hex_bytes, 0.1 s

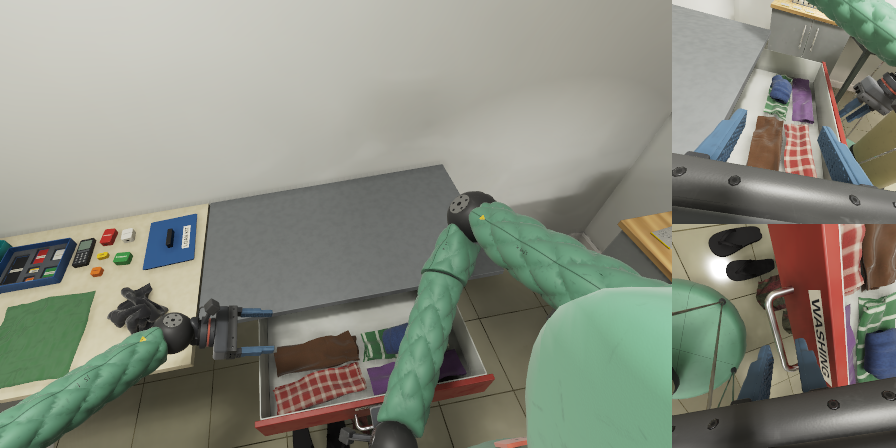R 38 935 172, -5 93 35, -15 -36 92, 26. L -221 776 345, 91 38 16, 17 0 -99, 81. Base. Camera 1645, -6 75 65, 100 7 0

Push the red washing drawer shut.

8027EA82E800800800C33800800800800800800442800800800
